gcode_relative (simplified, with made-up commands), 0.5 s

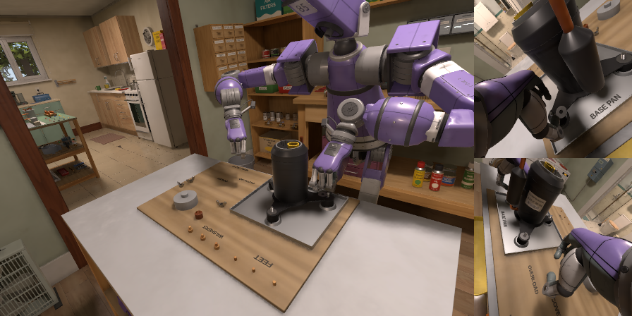R 415 -224 111, 0 0 -100, 71 71 0, 18, tips 17 23 107, 17 70 108, 7 44 74, -10 40 66. L 407 76 66, 0 0 -100, -99 14 0, 22, tips 16 -21 107, 17 -72 108, 6 -43 74, -10 -40 66. Base. Camera 986 324 454, -64 -65 -40, -67 73 -13

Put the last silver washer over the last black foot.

T1 G91 G1 X0.0 Y0.0 Z0.0 A0.0 B0.0 C0.0 S18.7
T2 G91 G1 X-0.8 Y-3.9 Z-12.8 A-0.1 B-1.4 C0.1 S21.4
